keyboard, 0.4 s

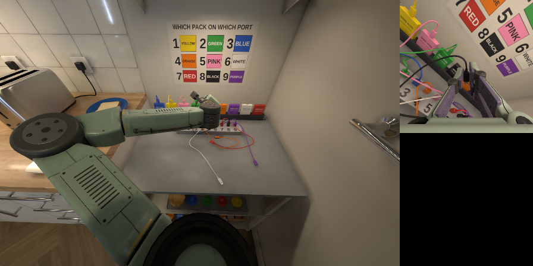R 34 348 576, 1 35 94, 66 -71 25, 12. Base. Head 1 45. Camera 528, 0 70 71, 100 0 0

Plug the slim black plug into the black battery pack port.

> d15 f17 w56 i13 e8 j33 x12
